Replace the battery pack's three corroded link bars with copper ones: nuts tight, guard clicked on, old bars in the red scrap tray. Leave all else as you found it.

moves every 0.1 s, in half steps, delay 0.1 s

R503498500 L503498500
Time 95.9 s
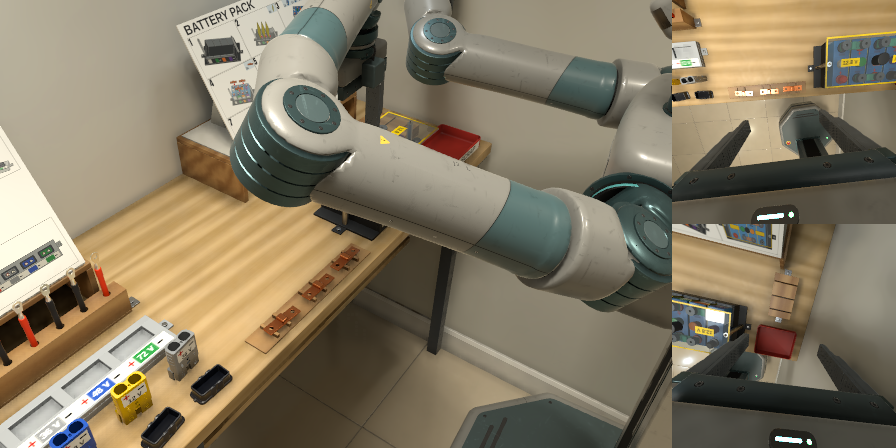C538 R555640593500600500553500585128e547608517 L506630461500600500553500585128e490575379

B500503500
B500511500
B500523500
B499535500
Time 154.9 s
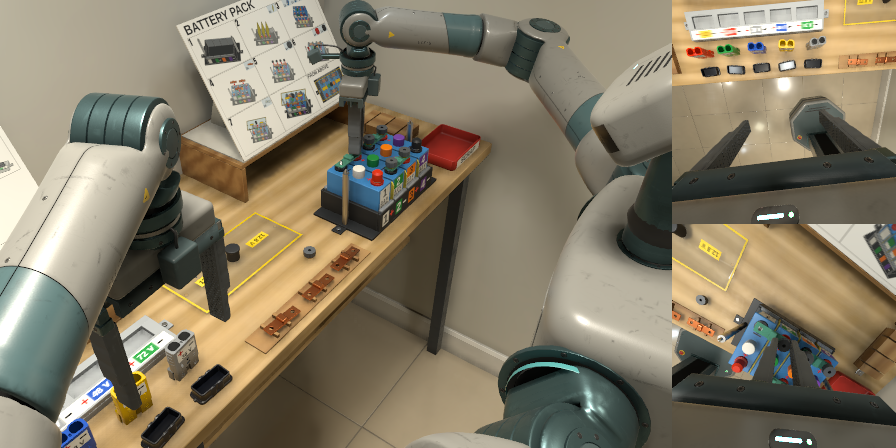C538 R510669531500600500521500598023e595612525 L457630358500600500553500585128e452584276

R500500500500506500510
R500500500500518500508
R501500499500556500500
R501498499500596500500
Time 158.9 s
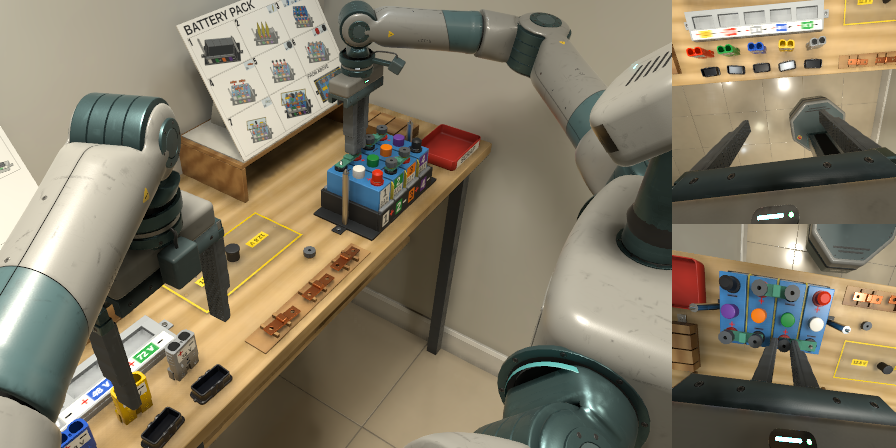C538 R510669531500600500450500413024e595609525 L457630358500600500553500585128e452584276

R501498499499356501500
R501498499499356501500
R503498500499356501500
R503498500497356500500
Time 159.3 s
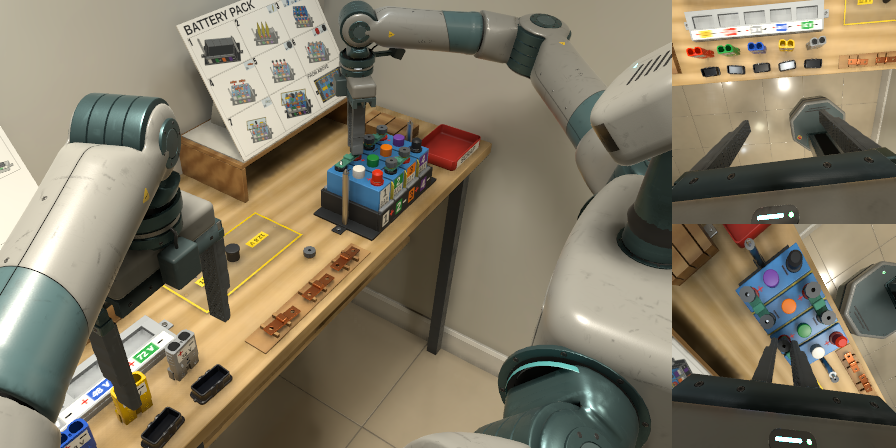C538 R510669531500600500530500405024e595610525 L457630357500600500553500585128e452584276

R503498500499356499500e496500499
R503498500500356500500
R503498500500356500500
R503498500500356500500
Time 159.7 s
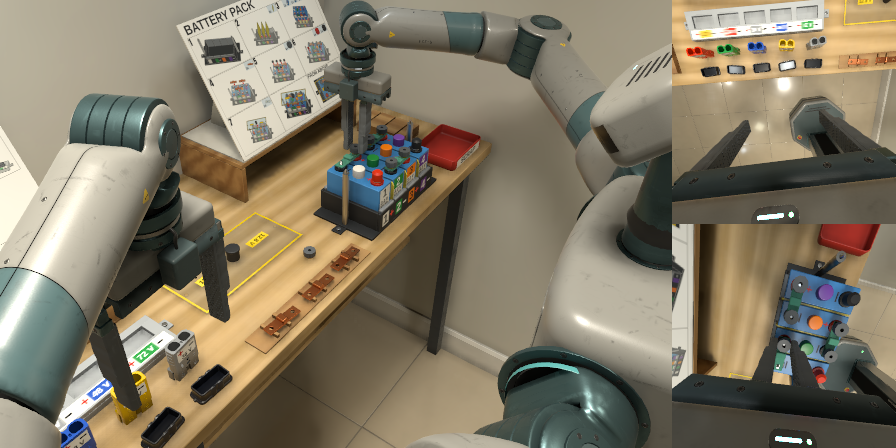C538 R510669531500600500591500459024e595610525 L457630357500600500553500585128e452584276

R503498500500356500500
R501498501500356500500
R500498500500356500500e492504500
R500498500500356500500
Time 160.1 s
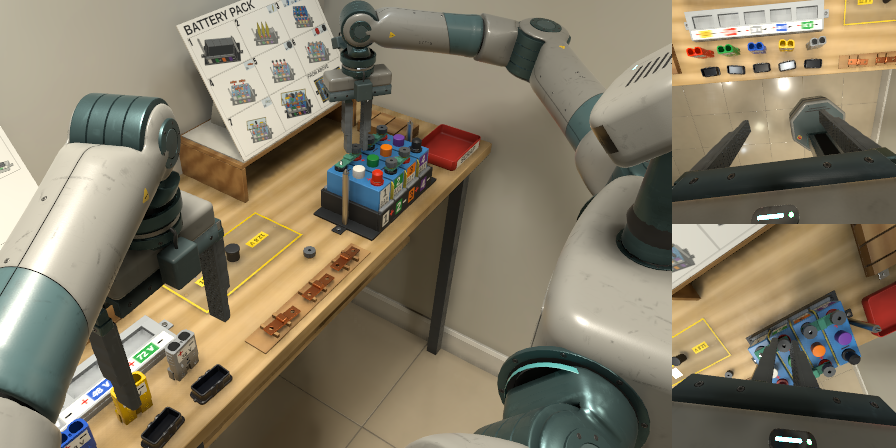C538 R510669531500600500592500540024e595612525 L457630357500600500553500585128e452584276

R500498500500356500500
R500498500500364500500
R500498500500402500500
hold
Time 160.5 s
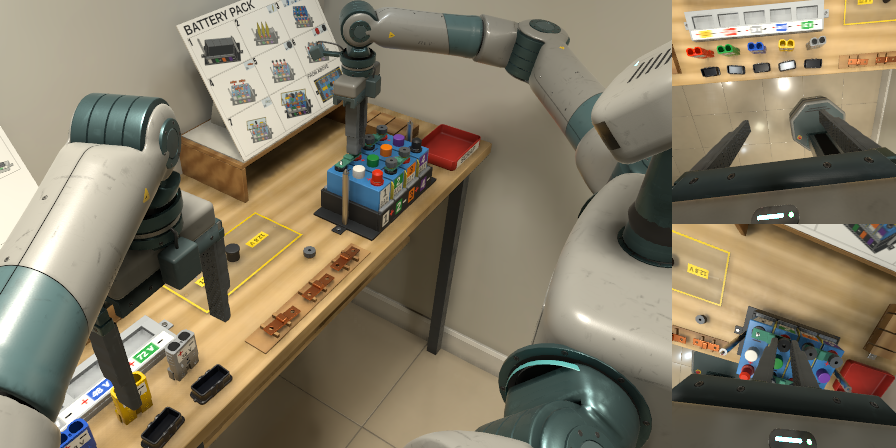C538 R510669531500600500535500594024e595612526 L457630358500600500553500585128e452584276

hold
R500498500500496500500
hold
hold
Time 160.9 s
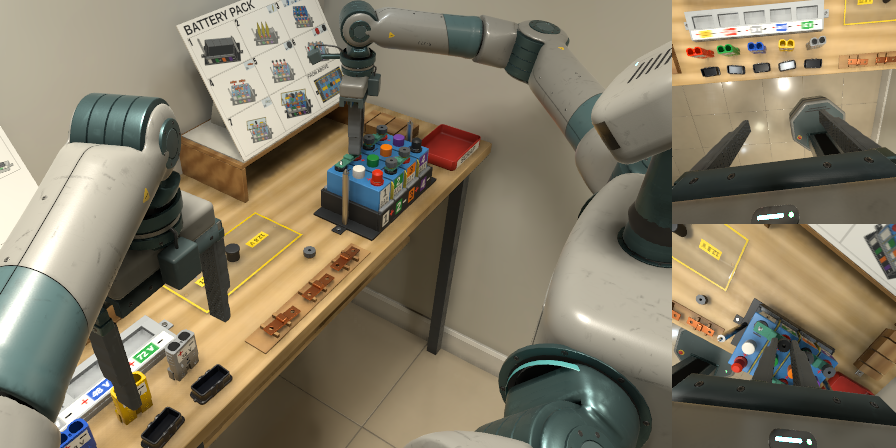C538 R510669531500600500521500598024e595613526 L457630357500600500553500585128e452584276

R500498500500504500510e496496499
R500500500500516500507e496494499
R500500500500554500500
R501498499500596500500
R503496497500626500500
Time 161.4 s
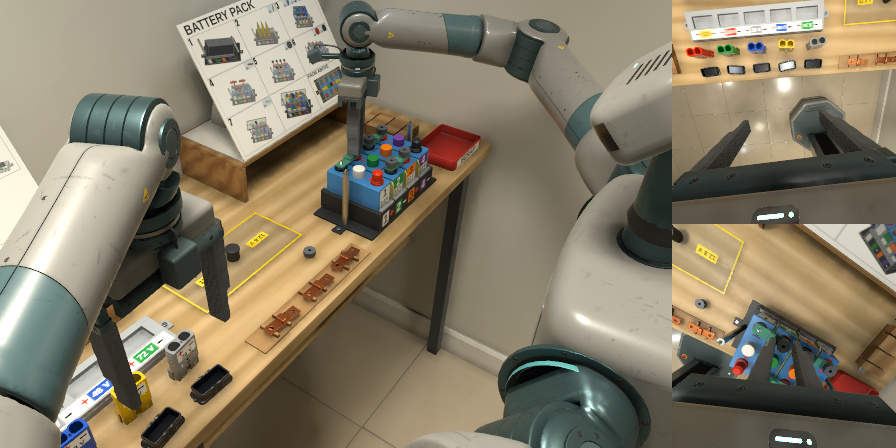C538 R510669531500600500530500595031e595612525 L457630358500600500553500585128e452584276

R503498497500640500500e496492499
R503498497500642500500
R501498499501642499500
R500498497500642500500
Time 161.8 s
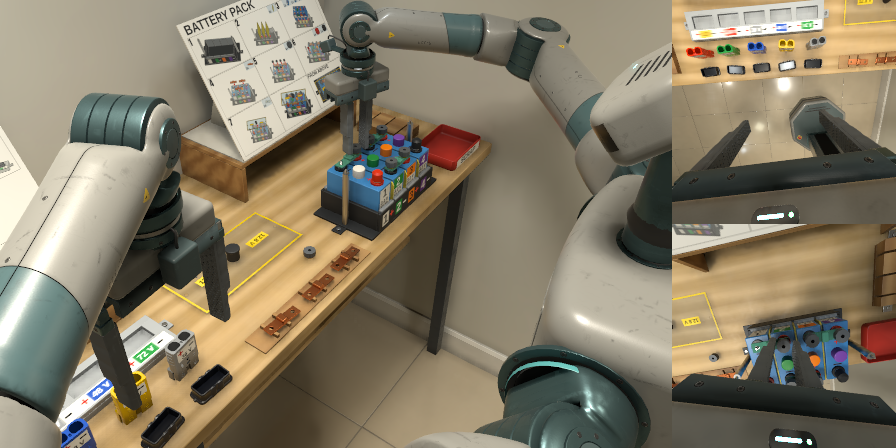C538 R510669531500600500587500549031e595611525 L457630358500600500553500585128e452584276

R500498497500642500500
R501498499500644500500
R501498499500644500500
R501498499501644499500e496492499
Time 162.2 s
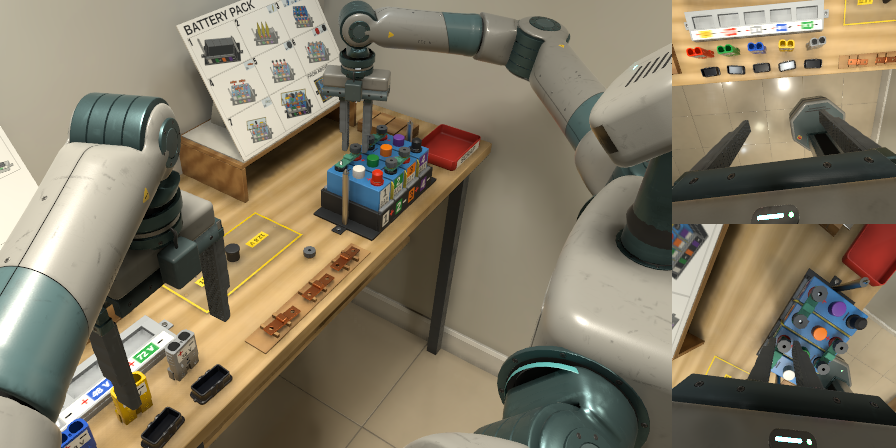C538 R510669531500600500595500469031e595611525 L457630358500600500553500585128e452584276

R501498499501642499500
R501498499501642499500
R501498499501642501500
R501498499501642501500
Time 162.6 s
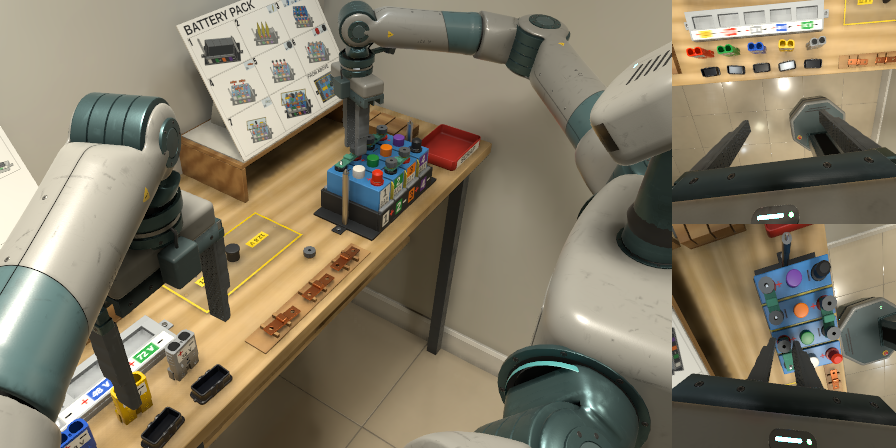C538 R510669531501600500541500409031e595610525 L457630358500600500553500585128e452584276

R501498499501644501500e499492499
R501498499500644500500
R501496499500644500500
R501496499500642500500
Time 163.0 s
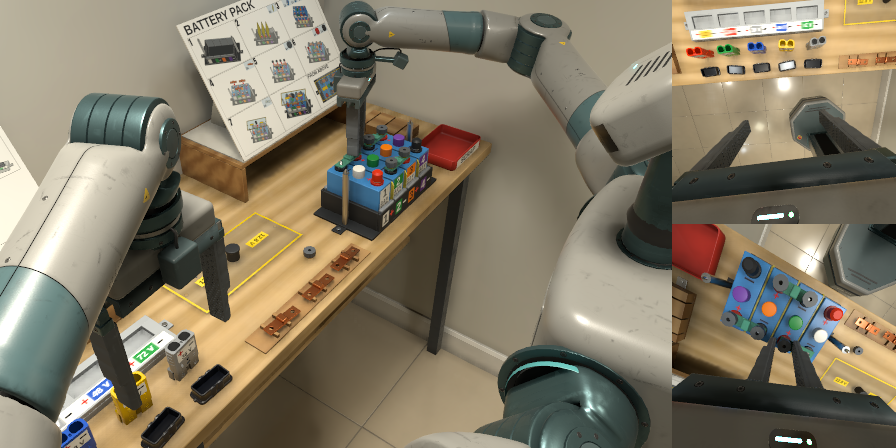C538 R510669531500600500461500408031e595609525 L457630358500600500553500585128e452584276

R501498499501642499500
R501498499501642499500
R501498499501642499500e496492499
R501498499500642500500
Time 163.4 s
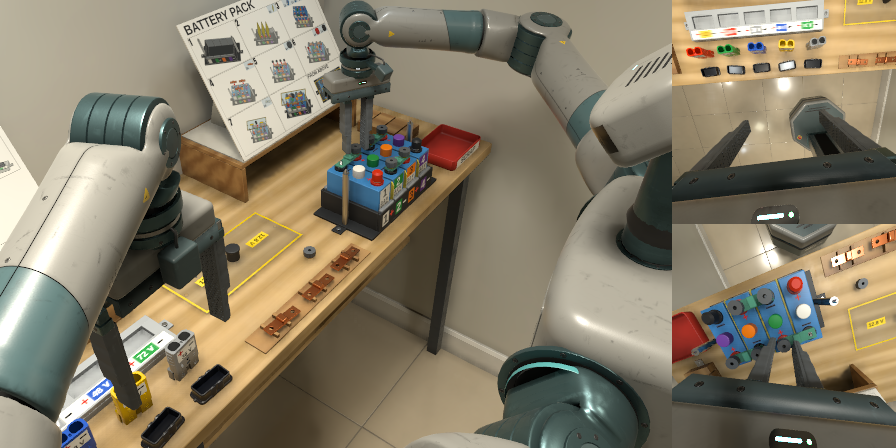C538 R510669531500600500406500466031e595609525 L457630358500600500553500585128e452584276

R501498499500636500500
R503498497500602500500
R501498499500560500469
R501498499500522500500
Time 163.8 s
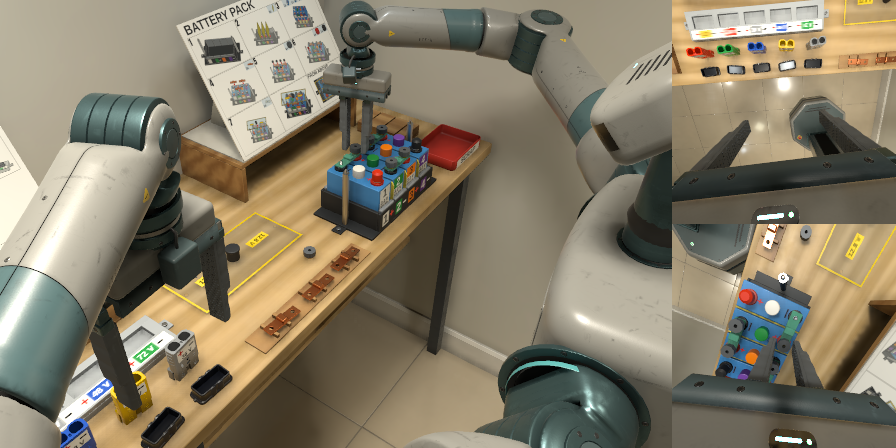C538 R510669531500600500409500541031e595608525 L457630358500600500553500585128e452584276

R501498499500494500500
R501498499500448500500
R501498499500404500500e493498499
R501498499500372500500
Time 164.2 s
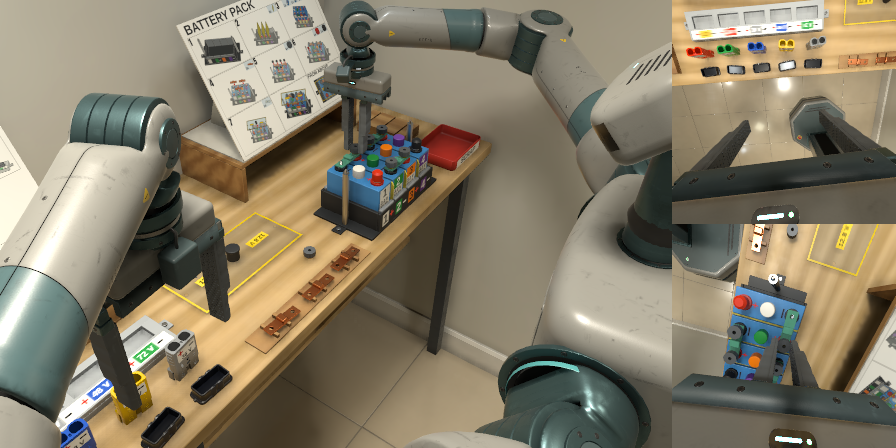C538 R510669531500600500410500543023e595608525 L457630358500600500553500585128e452584276

R501498499500360500500
R501498499500358500500
R501498499499356501500
R501498499499356501500
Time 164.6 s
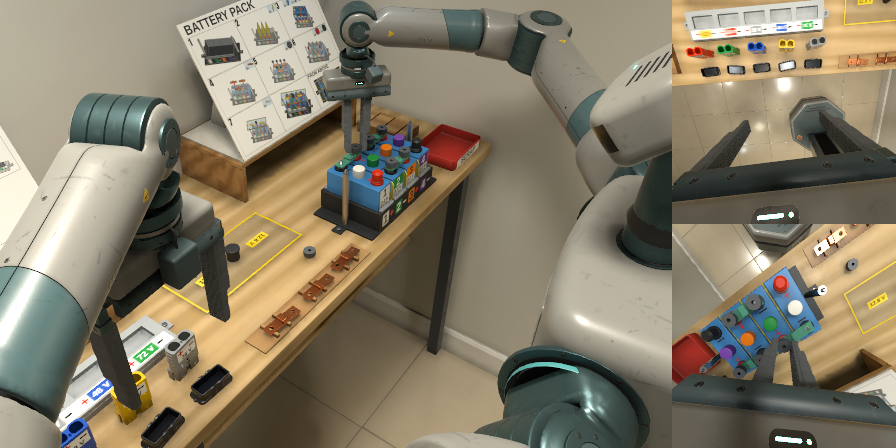C538 R510669531500600500405500469023e595608525 L457630358500600500553500585128e452584276

R501498499499356501500e494502500
R501498499499356501500
R501498499499356501500
R501498499499356501500
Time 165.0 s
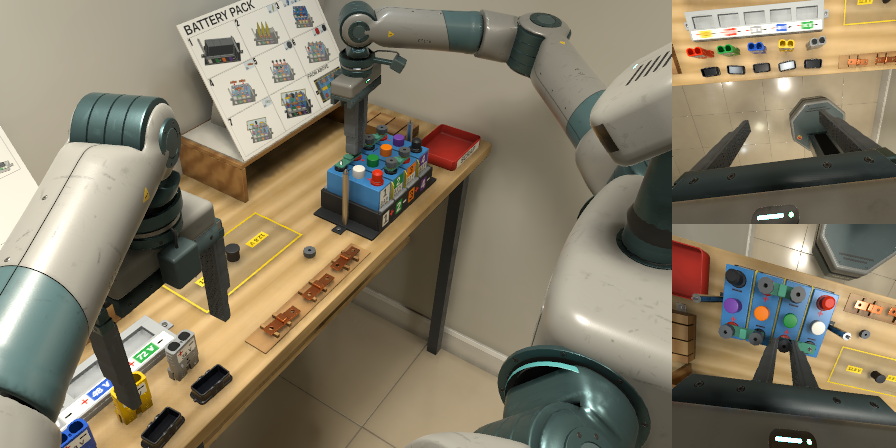C538 R510669531500600500459500409023e595609525 L457630358500600500553500585128e452584276

R501498499499356501500
R501498499499356501500e494504500
R501498499499356499500
R501498499499356499500
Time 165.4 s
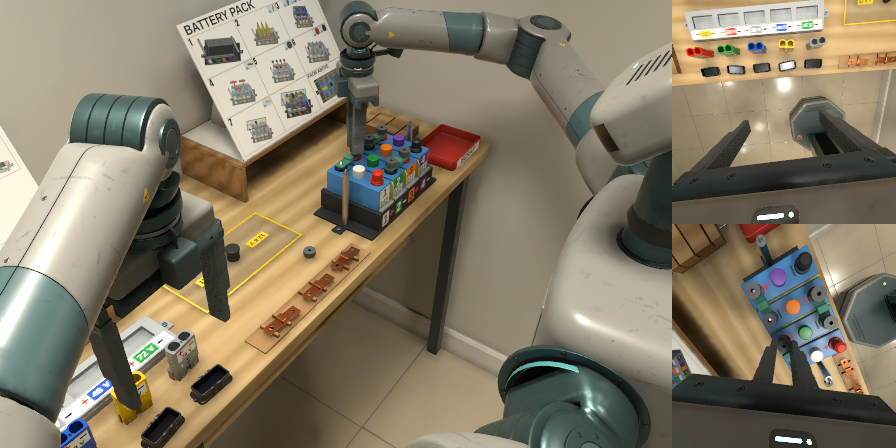C538 R510669531500600500540500408023e595610525 L457630358500600500553500585128e452584276

R501498499500356500500
R501498499500356500500e494504500
R501498499500356500500
R501498499500356500500
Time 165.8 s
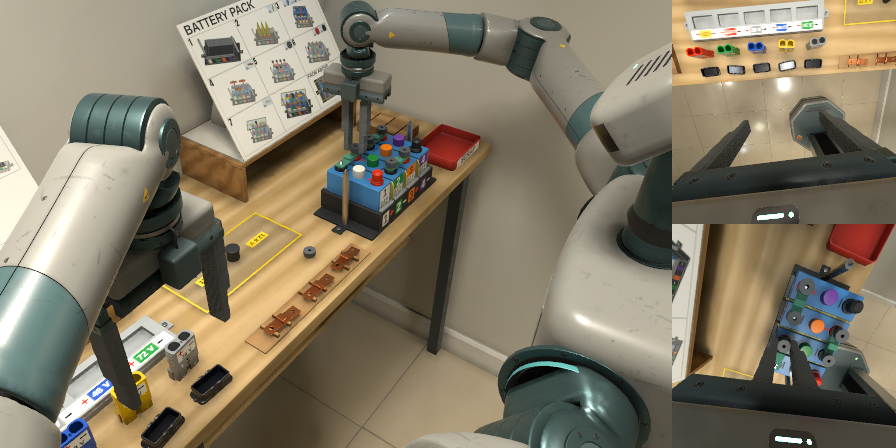C538 R510669531500600500595500468022e595611525 L457630358500600500553500585128e452584276

R501498499500356500500
R501498499500356500500e493498499
R501498499500356500500
R501498499500356500500
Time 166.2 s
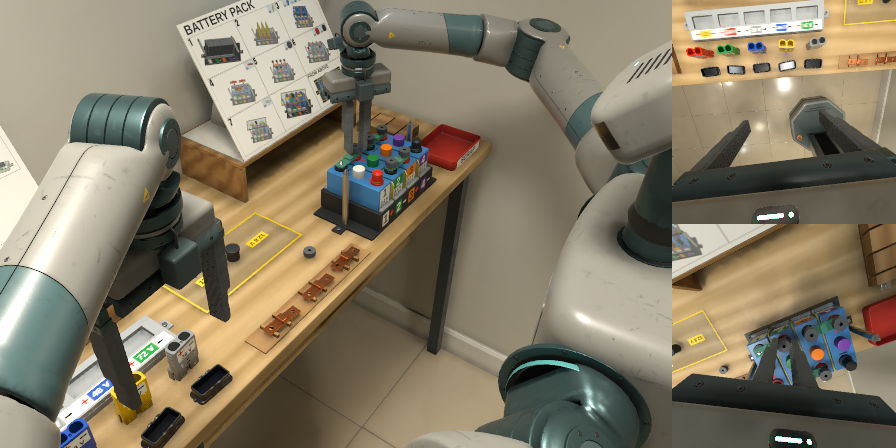C538 R510669531500600500587500549022e595612525 L457630358500600500553500585128e452584276

R501498499500364500500
R501498499500402500500
R501498499500446500500
hold
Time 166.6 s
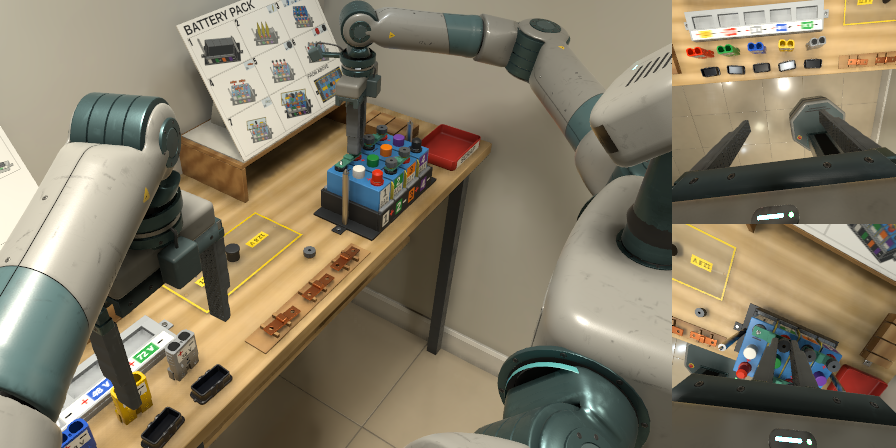C538 R510669531500600500529500596022e595612525 L457630358500600500553500585128e452584276

hold
hold
hold
R501498499500504500510
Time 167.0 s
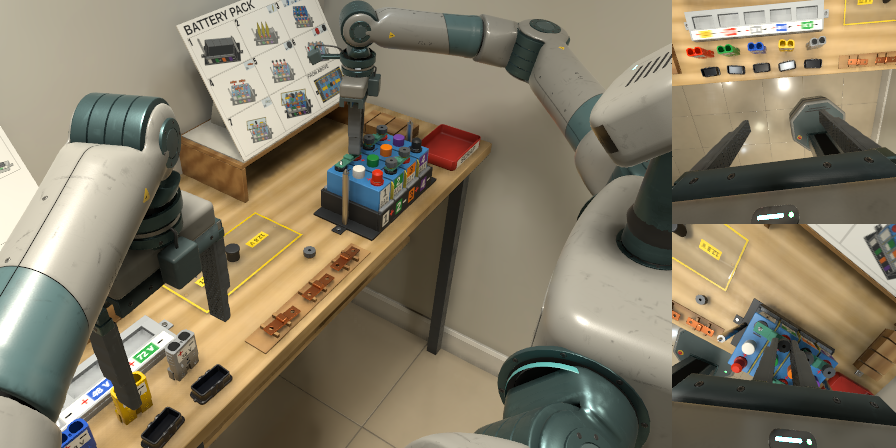C538 R510669531500600500521500598023e595612525 L457630358500600500553500585128e452584276

R501500499500516500509
R501500499500554500500
R501498499500596500500
R501498499500626500500e496492499
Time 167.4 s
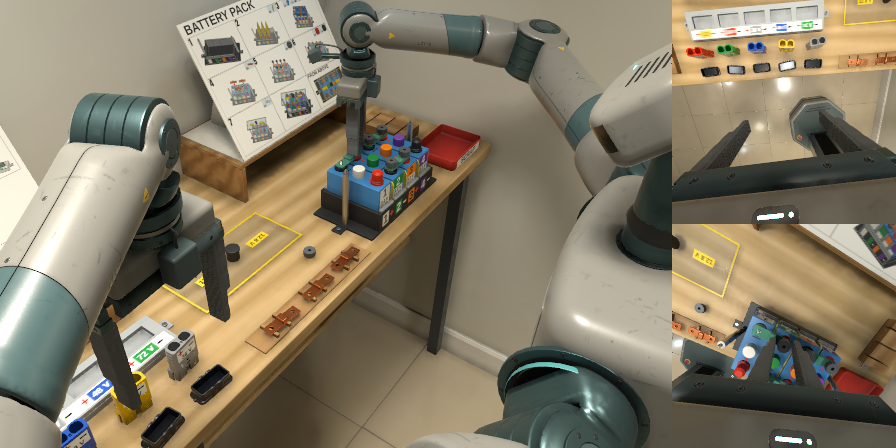C538 R510669531500600500537500593032e595612525 L457630358500600500553500585128e452584276

R501498499500638500500
R501498499500642500500
R501498499500642500500
R501498499500642500500
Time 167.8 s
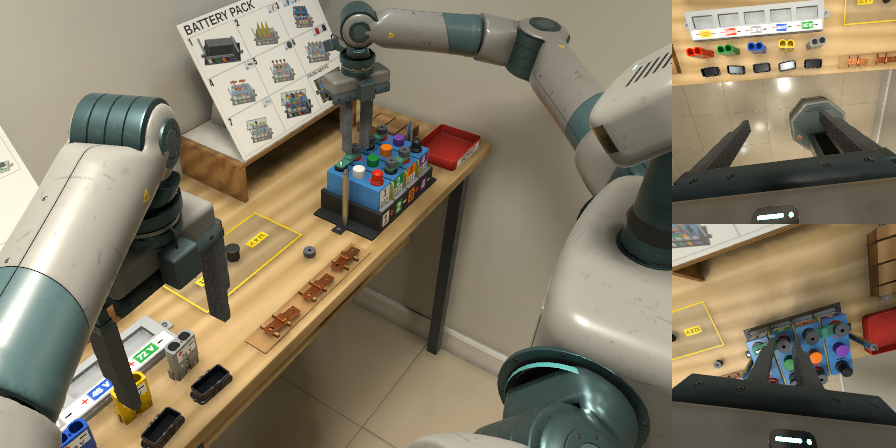C538 R510669531500600500592500540032e595611525 L457630358500600500553500585128e452584276

R501498499500642500500
R501498499500642500500e496494499
R501498499500644500500
R501496499500644500500
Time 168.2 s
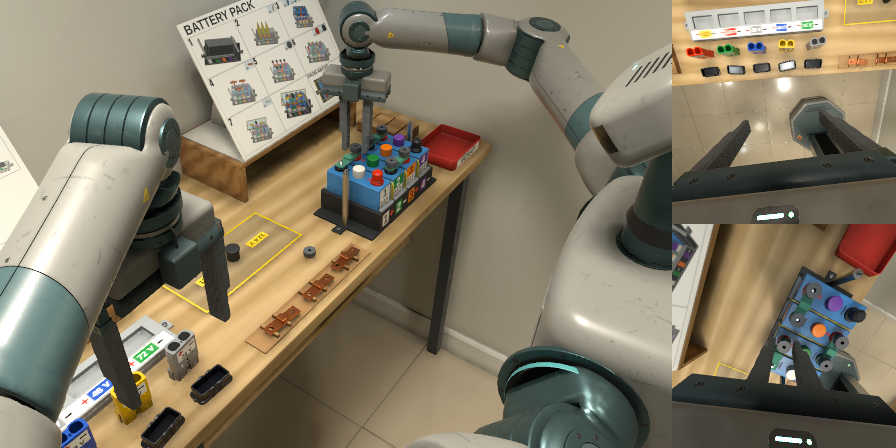C538 R510669531500600500591500460032e595611525 L457630358500600500553500585128e452584276

R501498499500644500500
R501498499500642500500
R501498499501642499500e496492499
R501498499501642499500
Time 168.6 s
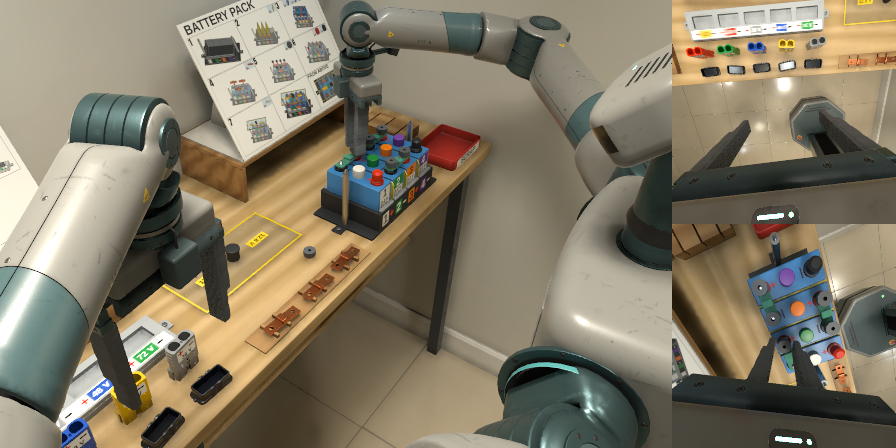C538 R510669531500600499532499405032e595610525 L457630358500600500553500585128e452584276

R501496499503642500500
R501498499503642500500
R501498499500642500500
R501498499500644500500e496492499
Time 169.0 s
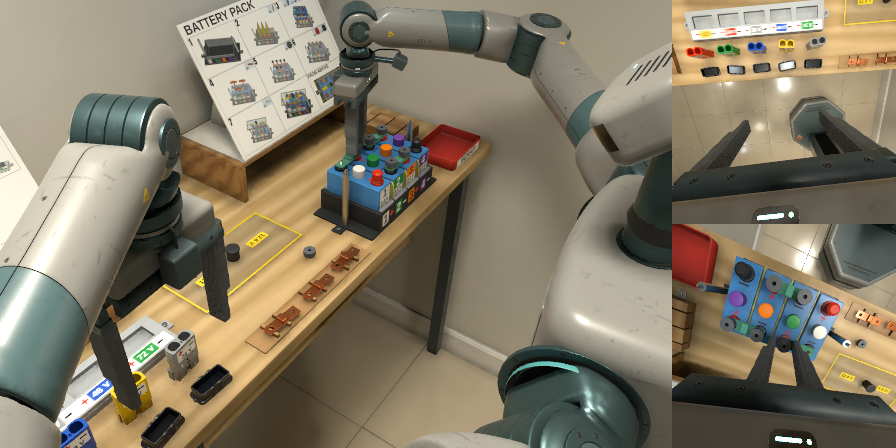C538 R510669531500600500452500412032e595609525 L457630358500600500553500585128e452584276

R501498499500644500500
R501498499501644499500
R503498497501642499500
R501498499500642500500
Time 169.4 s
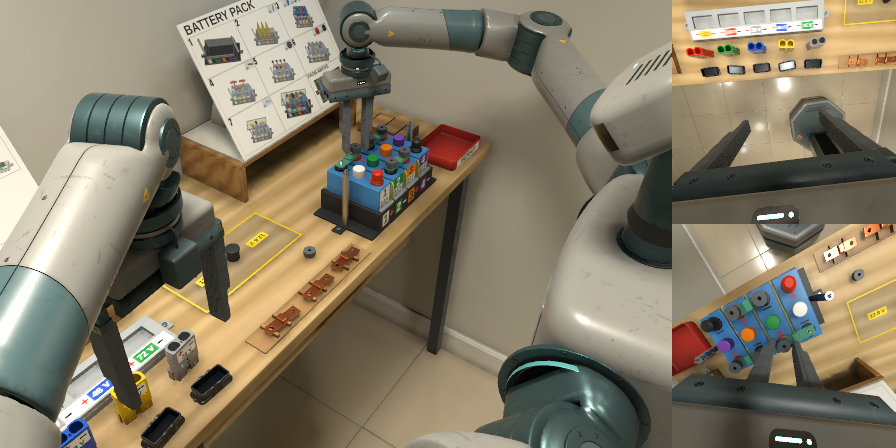C538 R510669531500600500403500476032e595608525 L457630358500600500553500585128e452584276

R501498499500636500500e496492499
R501498499500602500500
R501496499501560499469
R503498497501520499500
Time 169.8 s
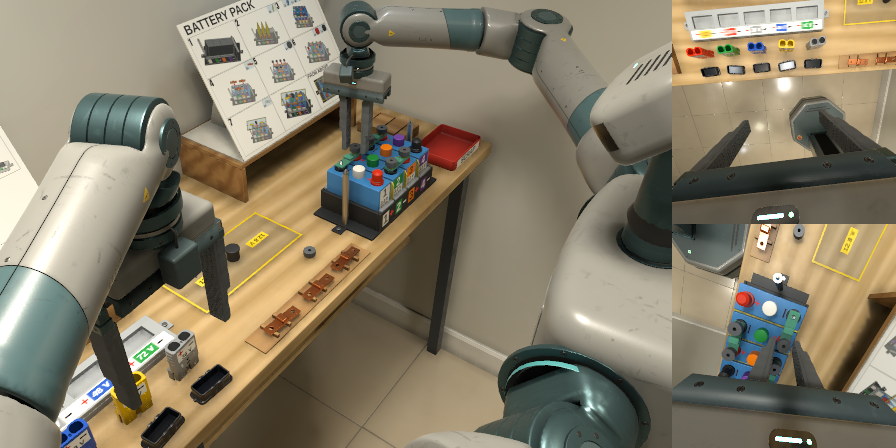C538 R510669531500600500411500546032e595607525 L457630358500600500553500585128e452584276

R501498499500492500500
R501498499500448500500
R501498499500406500500
R501498499500374500500
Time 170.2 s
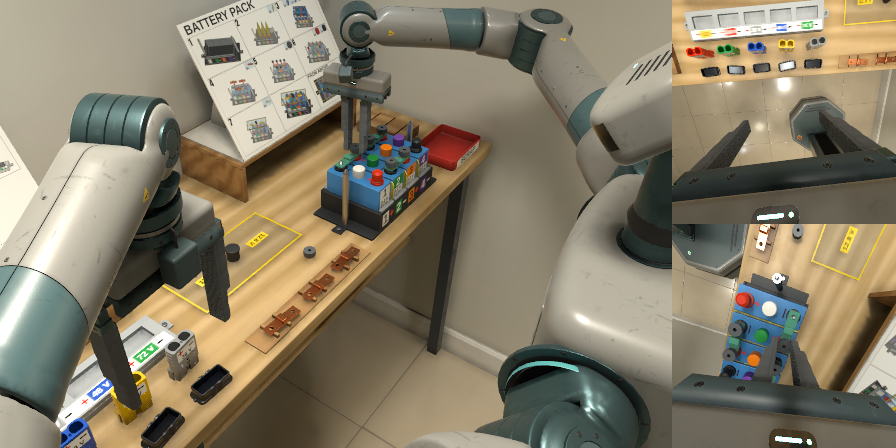C538 R510669531500600500407500536024e595607525 L457630358500600500553500585128e452584276

R501498499499360501500
R501498499499356501500e494504500
R501498499499356501500
R501498499499356501500
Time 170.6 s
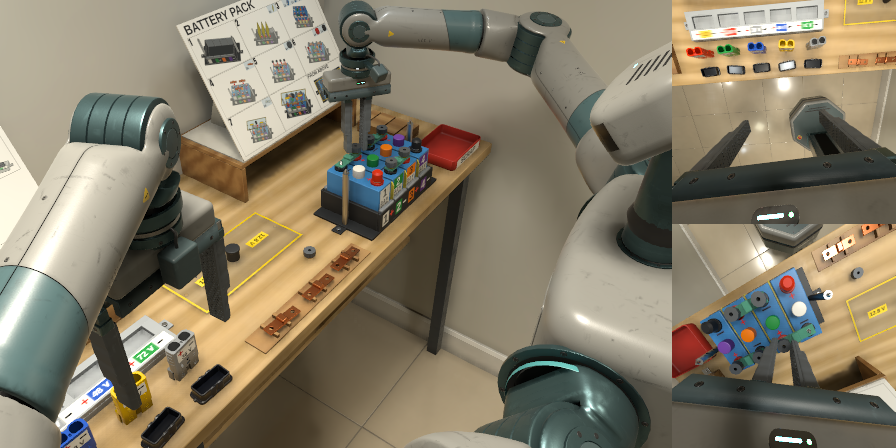C538 R510669531500600500409500459024e595609525 L457630358500600500553500585128e452584276

R501498499499356501500
R501498499499356501500
R501498499499356501500e494504500
R501498499499356501500
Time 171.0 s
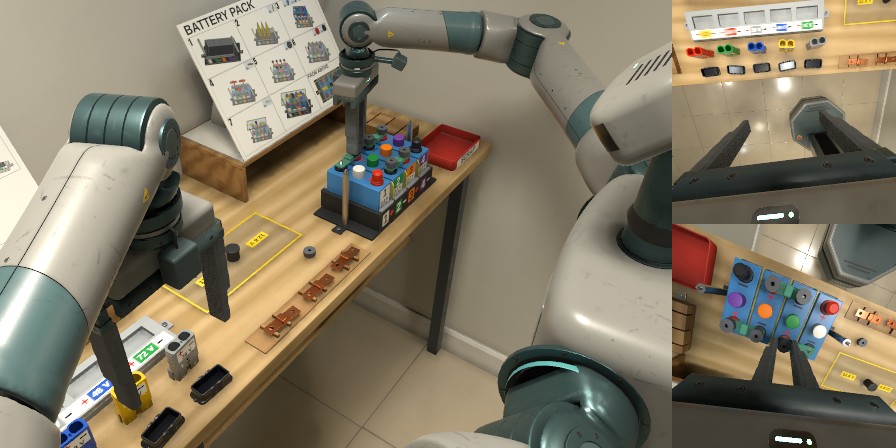C538 R510669531500600500469500405024e595610525 L457630358500600500553500585128e452584276

R501498499499356501500
R501498499499356501500
R501498499497356500500e496500499
R501498499497356500500
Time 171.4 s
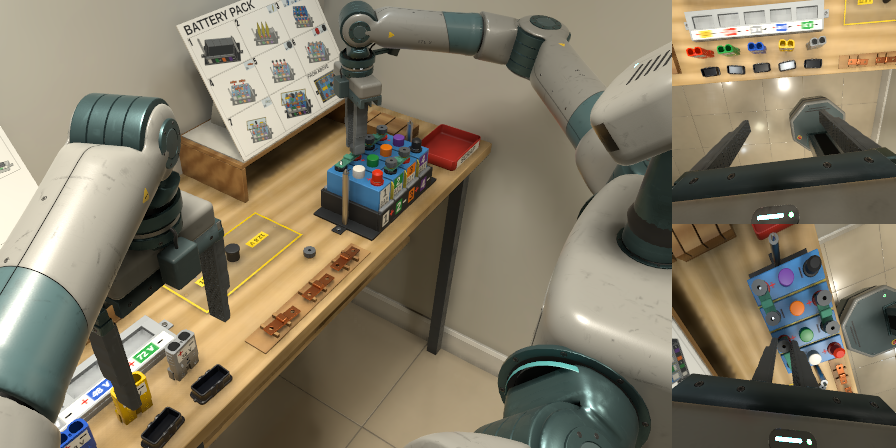C538 R510669531500600501550501413024e595610525 L457630358500600500553500585128e452584276

R501498499499356499500
R501498499500356500500
R501498499500356500500
R501498499499356499500
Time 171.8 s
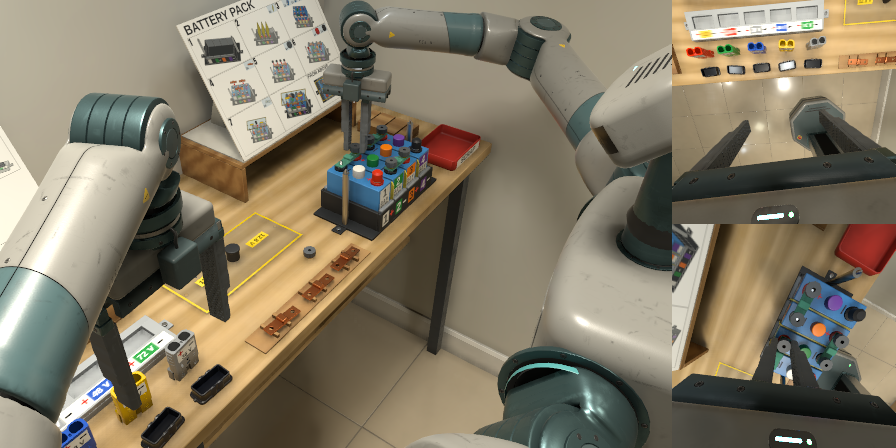C538 R510669531500600500598500479024e595611525 L457630358500600500553500585128e452584276

R501498499500356500500e492504500
R501498499500356500500
R501498499500356500500
R501498499500356500500e493498499
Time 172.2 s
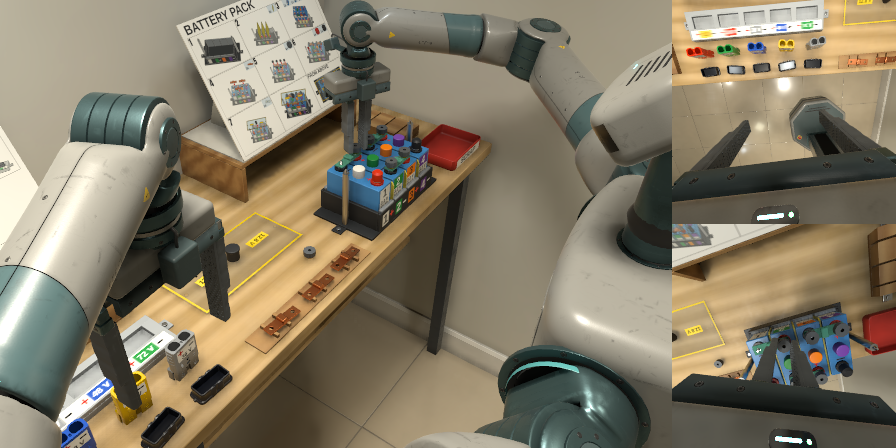C538 R510669531500600500582500558024e595612525 L457630358500600500553500585128e452584276

R501498499500364500500
R501498499500402500500
R501498499500446500500
hold
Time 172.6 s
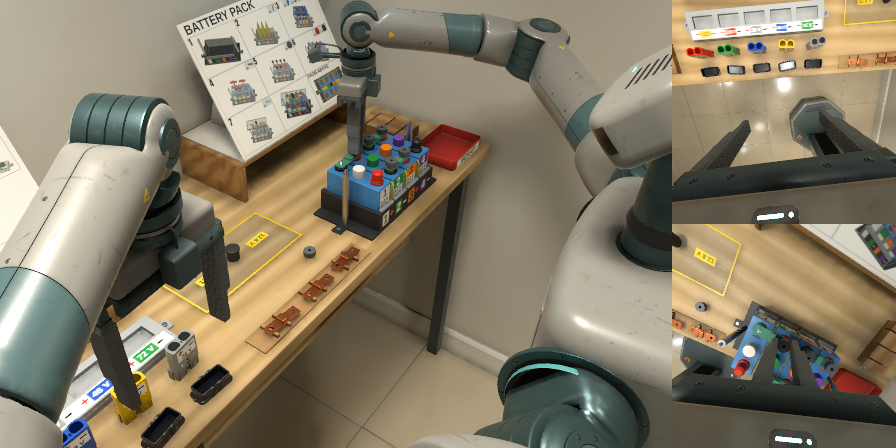C538 R510669531500600500525500597024e595612525 L457630358500600500553500585128e452584276

hold
hold
hold
R501498499500504500510
R501500499500516500508
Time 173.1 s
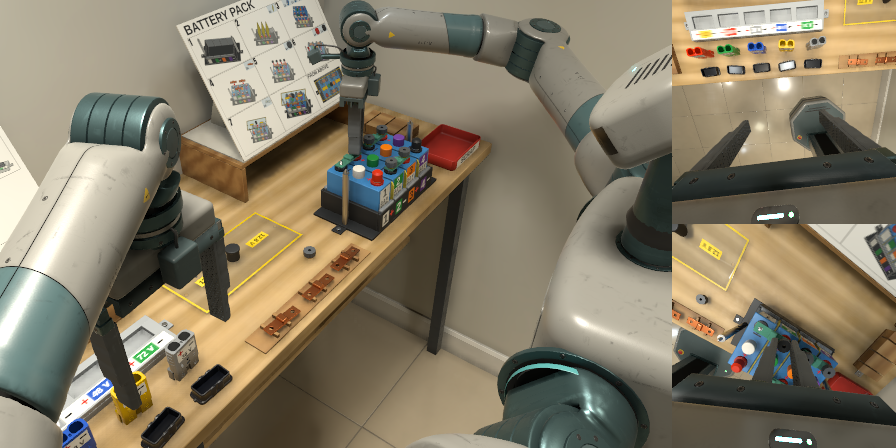C538 R510669531500600500520500598024e595612525 L457630358500600500553500585128e452584276

R501500499500554500500
R501500499500596500500
R501498499500626500500
R501498499500638500500
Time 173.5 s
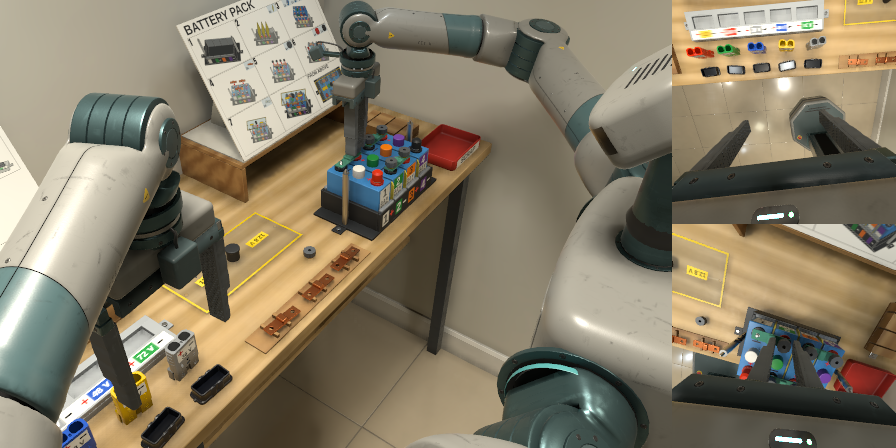C538 R510669531500600500552500585032e595612525 L457630358500600500553500585128e452584276

R501498499500642500500e494496500
R501498499500642500500
R501496499500642500500
R501498499500642500500e496492499
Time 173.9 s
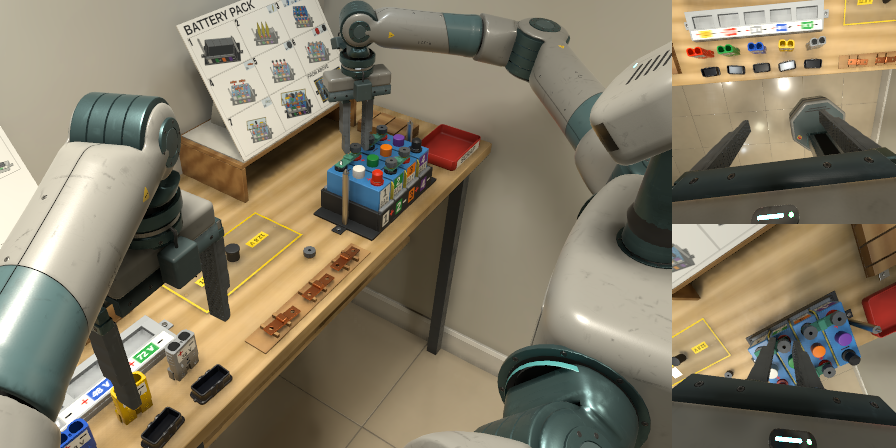C538 R510669531500600500598500520032e595611525 L457630358500600500553500585128e452584276

R501498499500644500500
R501498499500644500500
R501498499500644500500
R501498499501642499500
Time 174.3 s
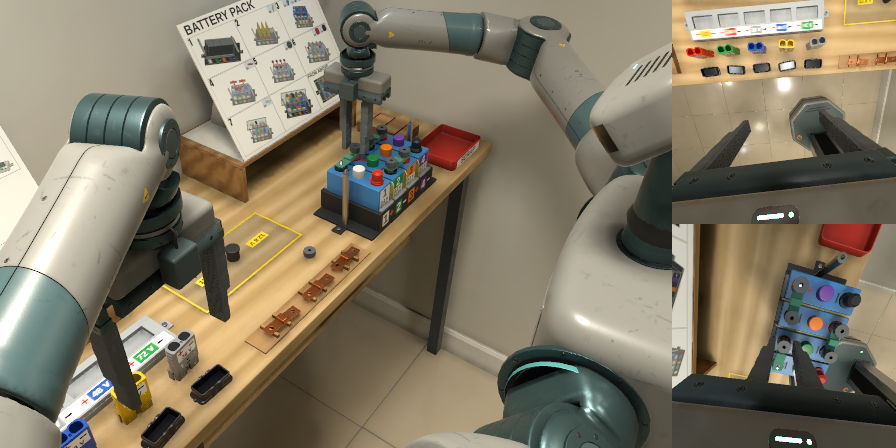C538 R510669531500600500581500441032e595610525 L457630358500600500553500585128e452584276

R501498499501642499500e493494499
R500498497500642500500
R501496499500644500500
R501496499500644500500
